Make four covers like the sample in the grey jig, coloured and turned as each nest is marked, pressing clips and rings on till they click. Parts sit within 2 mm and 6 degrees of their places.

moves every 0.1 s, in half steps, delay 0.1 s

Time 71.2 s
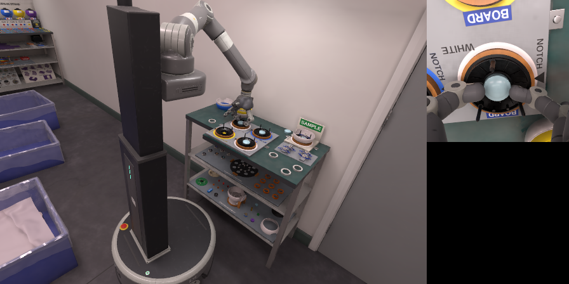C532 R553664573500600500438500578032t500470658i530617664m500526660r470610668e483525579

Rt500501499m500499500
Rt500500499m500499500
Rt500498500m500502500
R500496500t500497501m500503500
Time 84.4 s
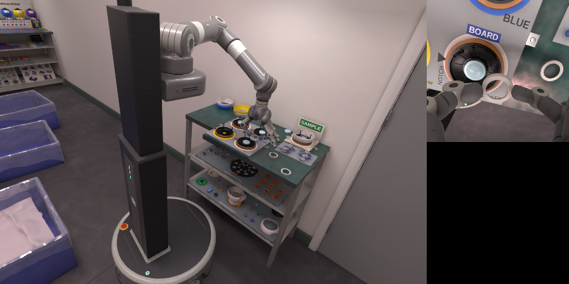C532 R561652513501600500588499452037t500468658i530614666m500529660r470611668e499539576

R477526516501506502500e479520508
R490522506e494516501
R498512504e500506500
Re503504501
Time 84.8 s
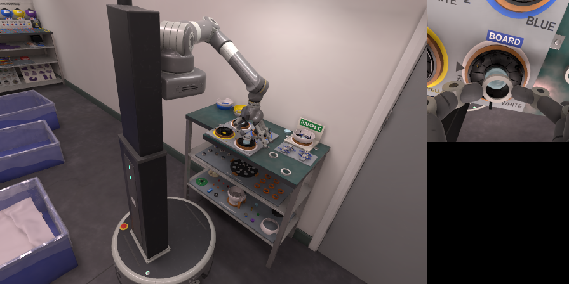C532 R555658517500600500586500448037t500468658i530617664m500529660r470611668e492542578

hold
hold
hold
hold
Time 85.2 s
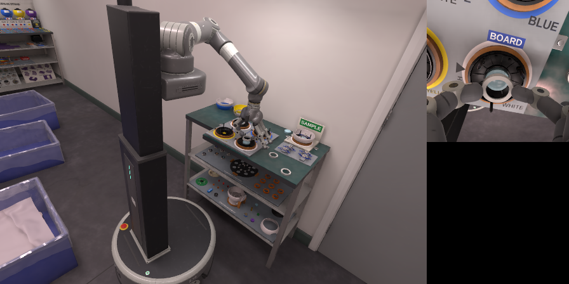C532 R555658517500600500586500448037t500468658i530617664m500529660r470611668e492542578

R501508502
R501518502
R501522502
R500520500
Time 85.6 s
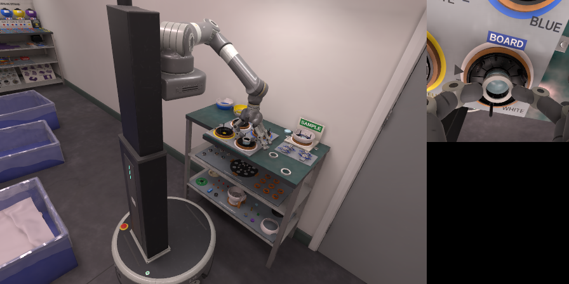C532 R555661518500600500586500448037t500468658i530617664m500529660r470611668e493543578

R500514500
R500508500
R500504500
hold
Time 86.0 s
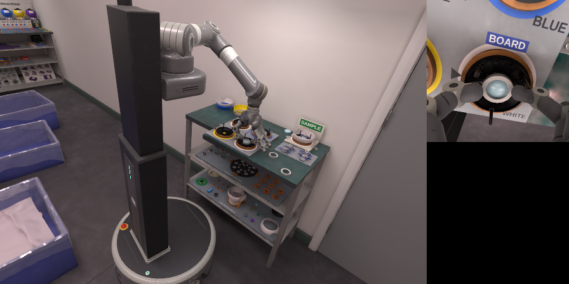C532 R555663518500600500586500448037t500468658i530617664m500529660r470611668e493546578

hold
Rt500502499m500498499r500500499
R500500500500502500500t500501500m500499500r500500499
Rt500499500m500501500r500501500
R500496500t500497500m500502500r500501500
R502490499t500496500m500504500
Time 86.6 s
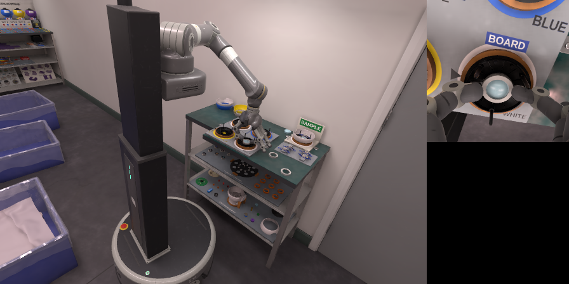C532 R555663518500600500585500448038t500468658i530617664m500529660r470612667e493546578

R507484496t500496500i500503498m500505500r500504497
R520476487i500505496r500509493
R539470479500502500500i500506495r500510492
R560472468500506500500r500508493
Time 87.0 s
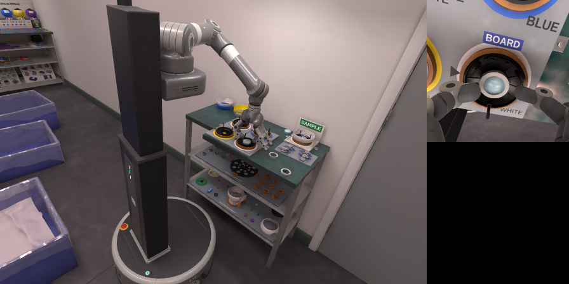C532 R558659516500600500585500447046t500464658i530619662m500534660r470617664e498542577

R577480457500508500500i500504496r500506495e574504471
R589494450500510500500e585516459
R592508448500510500500i500503497
R582518454500510500500i500503497e572528456
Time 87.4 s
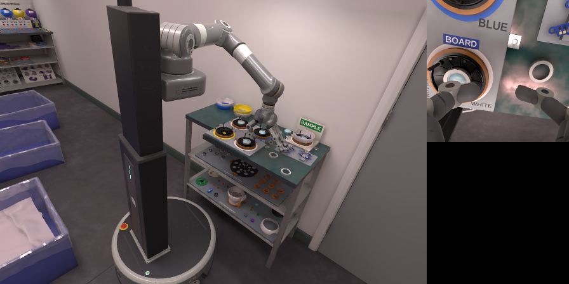C532 R576656506500600500581500442047t500464658i530621661m500534660r470625657e516544568

R566522462501508497500e554530462
R542520477501504497500e534524475
R525514487i500503497e518520484
R510506494e506510494
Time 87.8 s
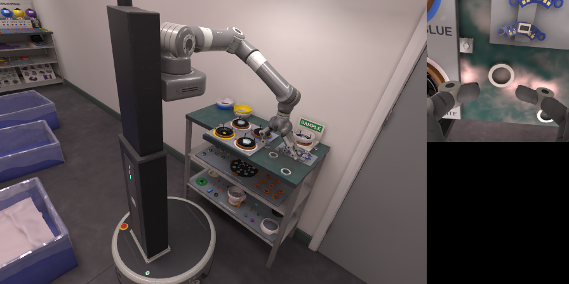C532 R588660500500600500579501438047t500464658i530620661m500534660r470625657e524549562

Ri500503497
R498502501i500503497
Ri500503497
Ri500503497
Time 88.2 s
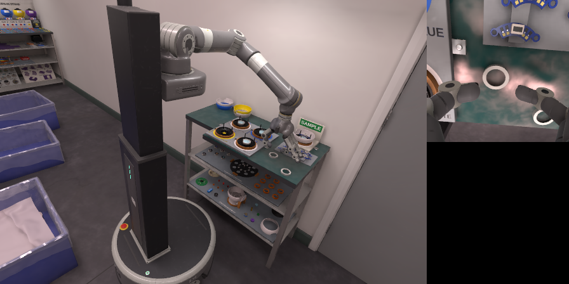C532 R589661499500600500579500438047t500464658i530618663m500534660r470625657e525550561

R500500500500502500500i500503497
R500508500
R498524501i500505496
R498534501
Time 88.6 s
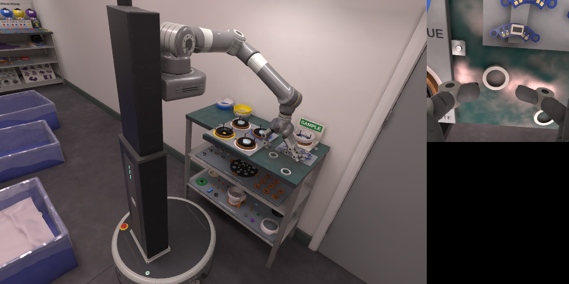C532 R589662499500600500578500438047t500464658i530616665m500534660r470625657e525551561

R498534501i500505496
R501524502i500505496
R500516500i500504496
R499510498
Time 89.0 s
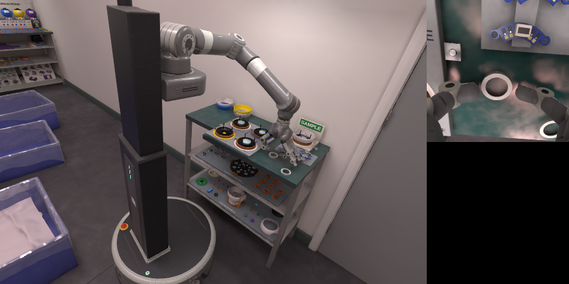C532 R589668499500600500578500438047t500464658i530621660m500534660r470625657e525555560

Ri500504496
hold
hold
Rt500504500i500504496m500495500
hold
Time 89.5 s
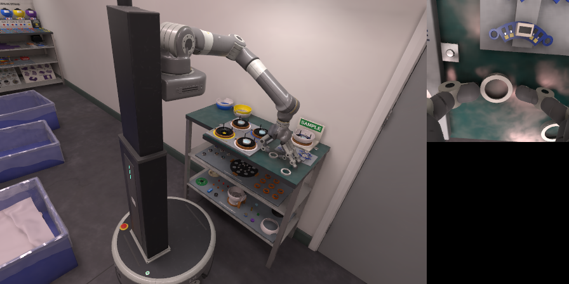C532 R589670499500600500578500438047t500464658i530621660m500534660r470625657e526556560

Rm500495500
Rt500506500m500495500
Ri500504496m500495500
Rt500501499m500499499
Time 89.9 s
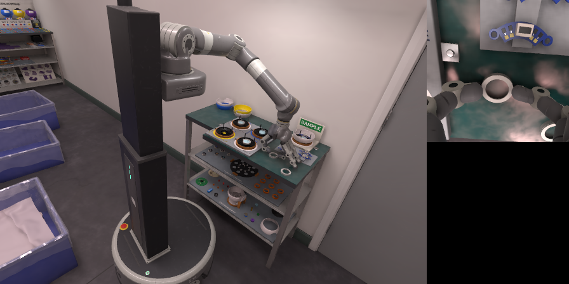C532 R589670499500600500578500438038t500468658i530620661m500529661r470625657e526556560

Rt500501499i500502498m500497498r500498502
Ri500500499m500496498r500495504
R499494503t500502499i500499501r500494505
R499482506
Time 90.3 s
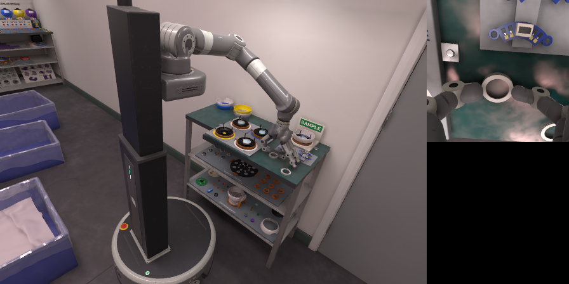C532 R589669499500600500578500438037t500468658i530617664m500528660r470621660e526555560

R496470521i500501499r500494504e483486515
R493460546498500501500
R490454575498498501500i500499500r500494504
R485454598i500497502r500496503
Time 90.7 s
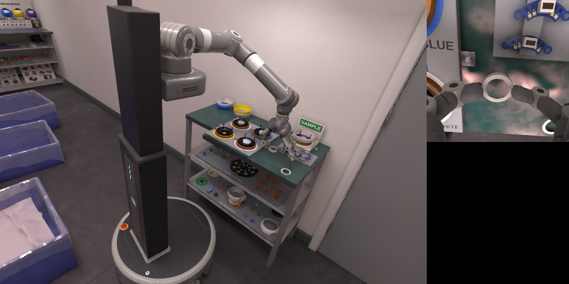C532 R588662507500600500578500438037t500468658i530617664m500528660r470614665e521552563

R482458612500498500500i500496503e427472545
R482464616500496500500i500495504e428478540
R483476614501496502500e437482532
R484490604501496502500
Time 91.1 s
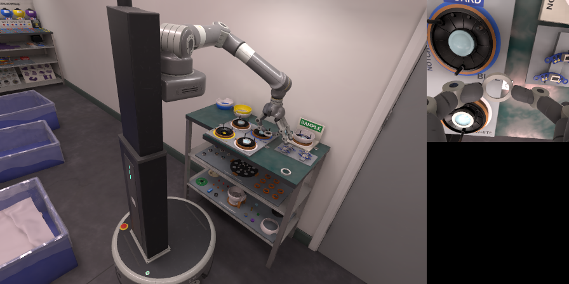C532 R584653534500600500580500440037t500468658i530612667m500528660r470611668e503544575

R488508583i500500499
R492528556e475526509
R494530529i500500499
R499516510
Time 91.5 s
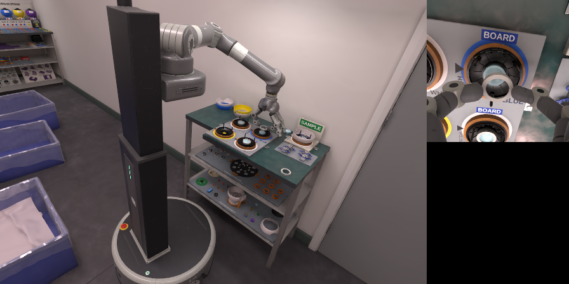C532 R582656547500600499580500440037t500468658i530611667m500528660r470611668e497546577

hold
hold
hold
R499510498
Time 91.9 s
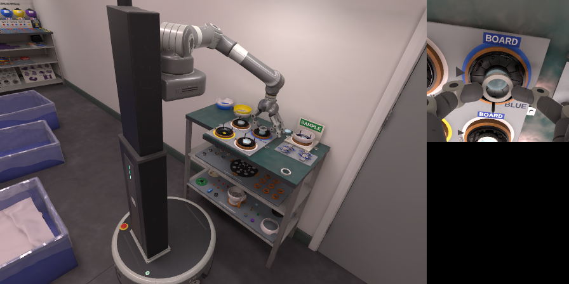C532 R582658548500600500580500440037t500468658i530611667m500528660r470611668e497548577

R497518499
R497522499
R500522500
R500516500
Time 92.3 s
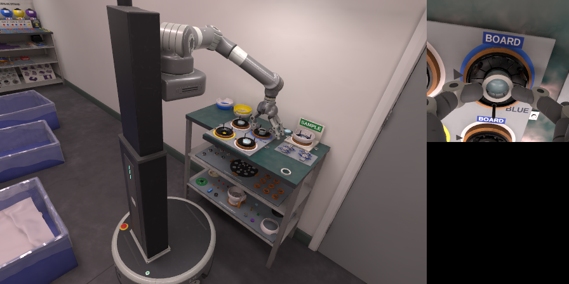C532 R581661548500600500580500440037t500468658i530611667m500528660r470611668e497550577

R500508500
R500504500
hold
hold
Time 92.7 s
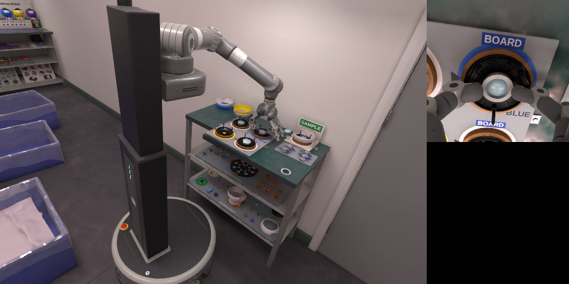C532 R581663548500600500580500440037t500468658i530611667m500528660r470611668e497551576

hold
R500500500500498500500t500501500m500499500
Rt500500499m500499500
R500498500t500498500m500502500
R499496498t500497500m500503500
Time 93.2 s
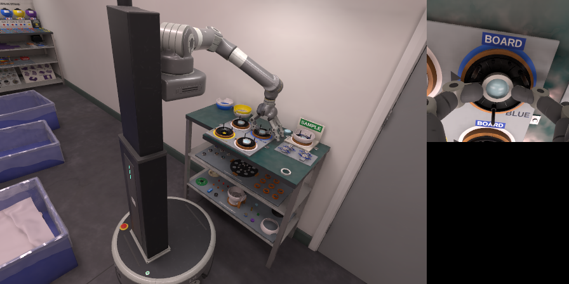C532 R582663548500600500581500441037t500468658i530611667m500528660r470611668e497551576

R499492498t500497500i500503498m500504500r500503498
R500486500i500508494r500508494
R500478500i500509494r500510492
R500470500i500508495m500501500r500509493
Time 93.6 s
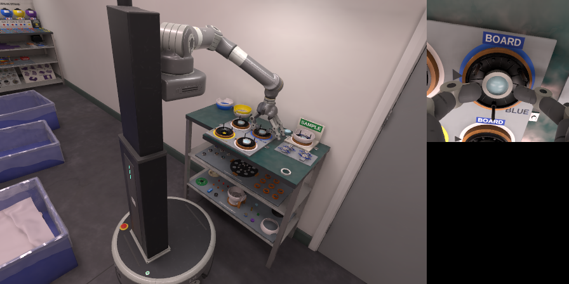C532 R581661548500600500581500441043t500465658i530615664m500532660r470615664e497550576

R500472500i500506496r500507495
R500482500i500504497e498492501
R500492500e494502501
Rr500501499
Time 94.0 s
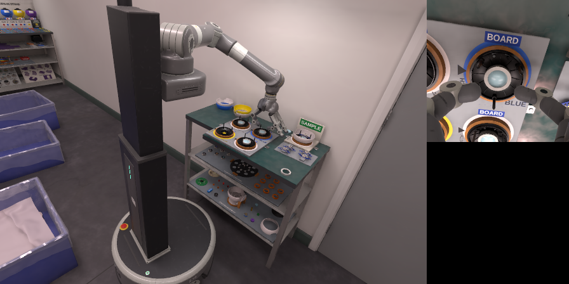C532 R581656548500600500581500441044t500465658i530624658m500533660r470623658e496546577

R500500500i500501499
hold
Rt500498502m500503503
R502496499498492501500t500494508i500502498m500512515
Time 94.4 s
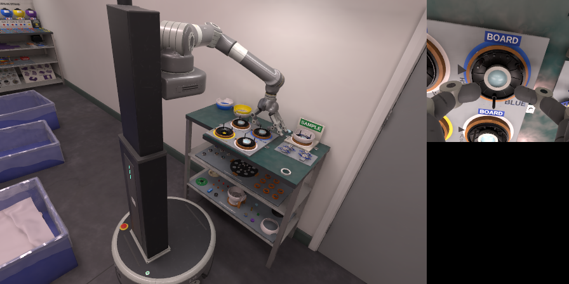C532 R581656548500600500581500441044t500465658i530623658m500533660r470623659e496547577

R502492496498478501500t500481518m500515516
R504486495498458501500t500482515m500515512
R507482496498440501500t500487509m500509505e506474499
R512478497496424500500t500495503e509474499
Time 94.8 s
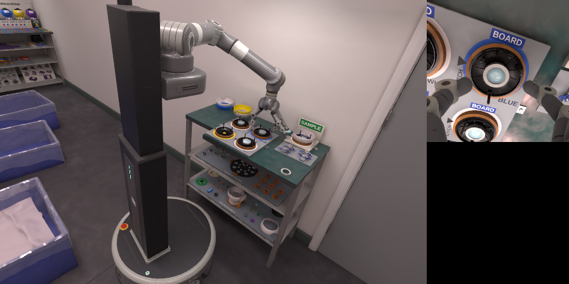C532 R582654547499600499592500462079t500448674i530623659m500551677r470623659e497544577

R516478499494414501500
R520480502494412501500
R522484505494412499500e507472496
R525490510496410498500e507482496
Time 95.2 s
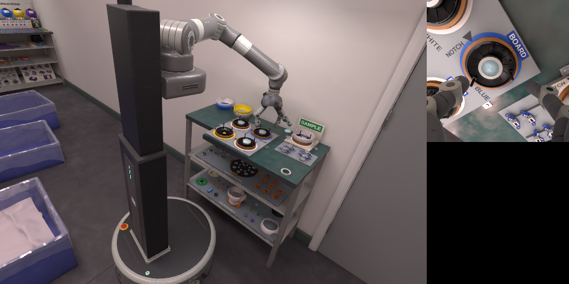C532 R587649547502600495594500535085t500445676i530623659m500553678r470623658e500535575

R528498515496410498500
R533504520495410496500
R535508523497410495500e521484489
R539512525497410495500e525490487
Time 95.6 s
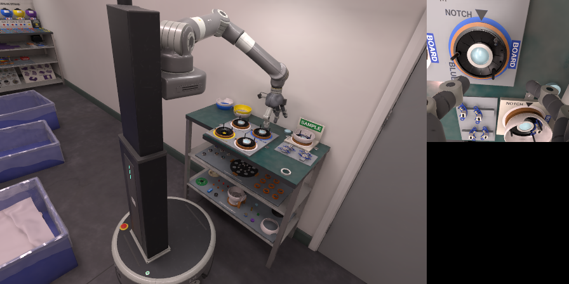C532 R594650551508600495549500587085t500445676i530623659m500553678r470623658e505531573

R545514531499410494500e533488482
R548516536500410496500e542490477
R551516537501412494500e549494472
R556516541503412493500e555498466
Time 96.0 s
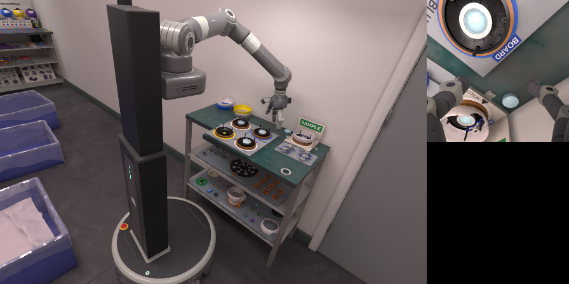C532 R603653558512599501490500600085t500445676i530623659m500553678r470623658e511530570

R559514546503412493500e559504462
R556512545504420495500e558512460
R550512540503432498500e553520460
R536510527503452498500e538518470
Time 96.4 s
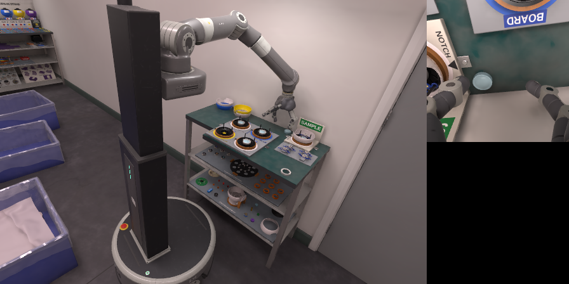C532 R615656568512599511433500574085t500445676i530623659m500553678r470623658e524531562

R522504517503472498500
R508502509502488499500
hold
R500500500502500499500
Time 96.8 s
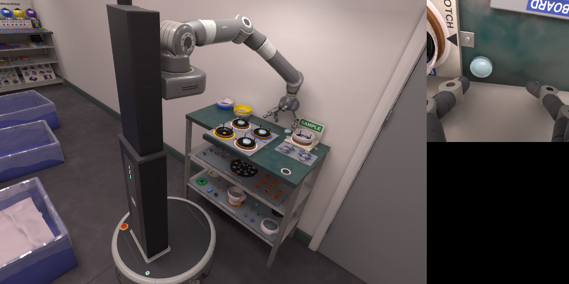C532 R619657572510599514420500560085t500445676i530623659m500553678r470623658e530535557

hold
hold
R498514501
R498528501497500499500
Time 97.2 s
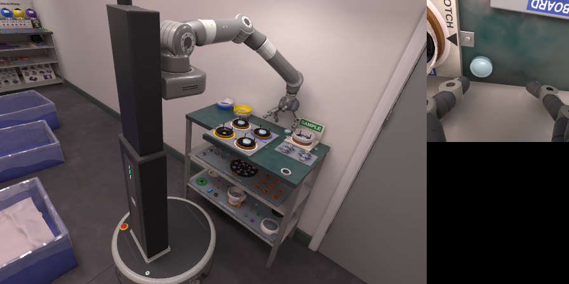C532 R620657572510598515420500560085t500445676i530623659m500553678r470623658e530534557

R499530498
R500522500
R500516500
R500510500
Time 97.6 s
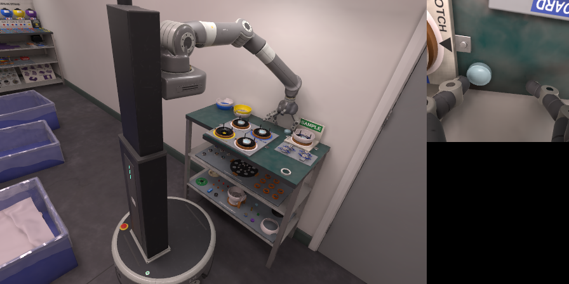C532 R619663572511599513420501560085t500445676i530623659m500553678r470623658e531539556

R497506502e499508503
R492504502e493504507
R487502506
R485504509
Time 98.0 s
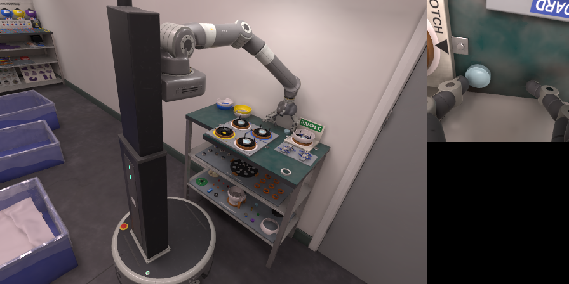C532 R618664572511599513420501560085t500445676i530623659m500553678r470623658e530540557

R480504510
R474502511
R472502512
R474502511
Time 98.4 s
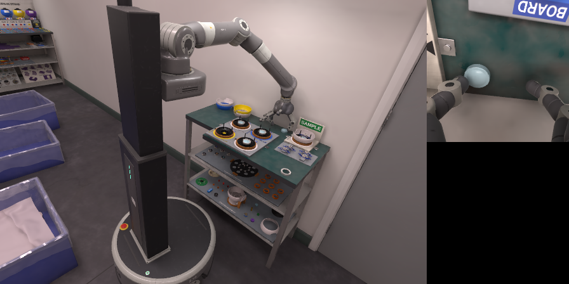C532 R614664574511598513420501560086t500444676i530623659m500553678r470623658e527538559

R479502511
R480502510t500502500
R485502509
R490500506
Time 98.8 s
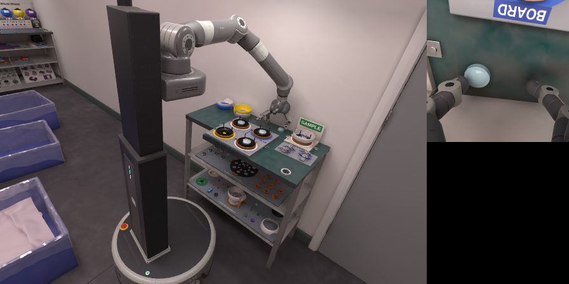C532 R610664576511598513420501560086t500444676i530623659m500553678r470623658e524536562

R495494503
R500488500e497496502
R503482498
R505482497t500500501
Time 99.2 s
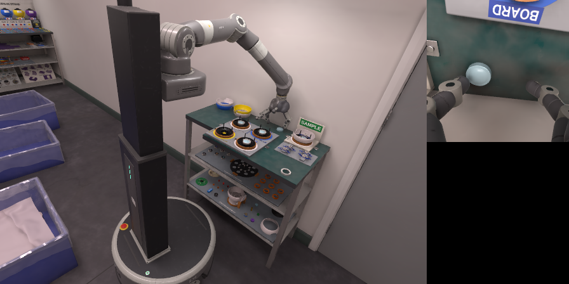C532 R609663577511599513420501560085t500445676i530623659m500553678r470623658e523535562

R503488498t500499500
hold
hold
R502500499498500501500t500504500i500502498m500496500
R504498495498502504500t500512493m500488492
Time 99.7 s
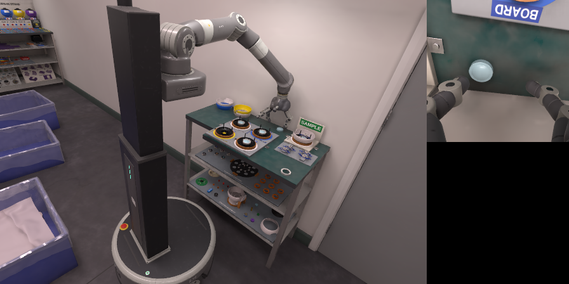C532 R609661577511599513420501560085t500444676i530623659m500553678r470623658e523533562

R509498492496504505500t500512491m500488491
R512500493494504506500t500511488m500487485
R514500489491506508500t500513486m500488488
R517498485487508510500t500510494m500500501r500501499
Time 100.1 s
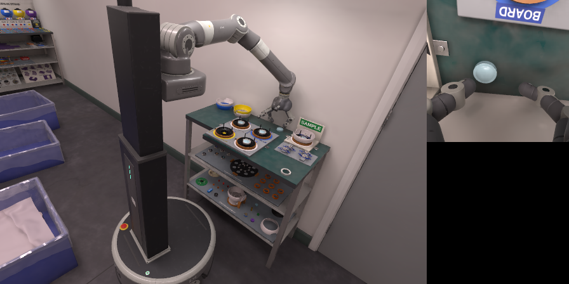C532 R611660575507599510421500561059t500457668i530622659m500539668r470623658e525536561

R515498486489506509500t500500502i500499500m500500503r500499501
R513500490493504507500t500496502i500503497m500498497r500502498
R509500492494504506500t500497498m500497494
R506500494t500502495m500498495
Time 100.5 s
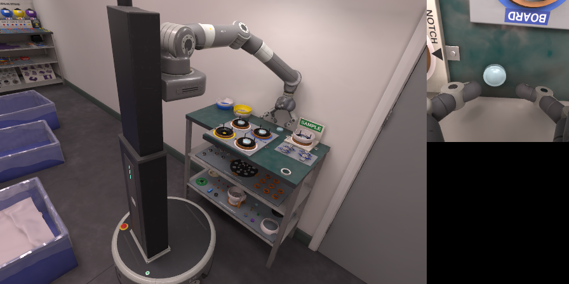C532 R614660572501600502424499565047t500463662i530620661m500533663r470623659e529543558

R501498497498502501500t500504496m500498498r500502498
Rt500503498
Rt500502500m500498500
Rt500498502i500503497m500499500
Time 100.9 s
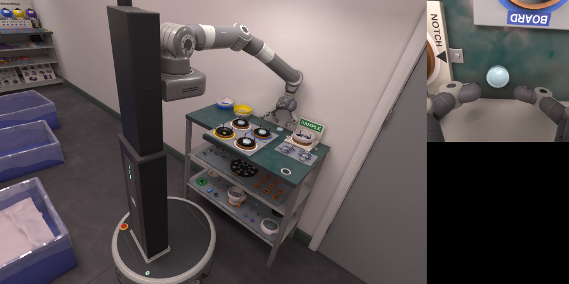C532 R615660571500600500425500566042t500466657i530621660m500531660r470622659e529543558

R501504502t500501500i500505496r500504496
R501518502
R500532500i500503497
R499536498
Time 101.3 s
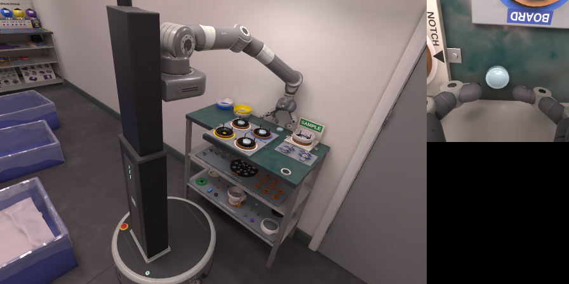C532 R615663572500600500425500566041t500466658i530625657m500531660r470622659e530545557

R500530500
R500520500
R500512500
R500506500e497510502
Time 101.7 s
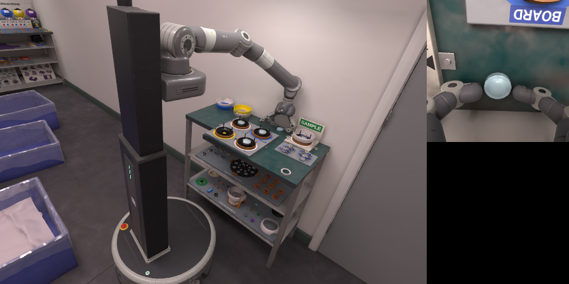C532 R615669572500600500425500566040t500467658i530625657m500531660r470622659e531550556

hold
hold
hold
Rt500505500m500496500r500503497
Rm500495500
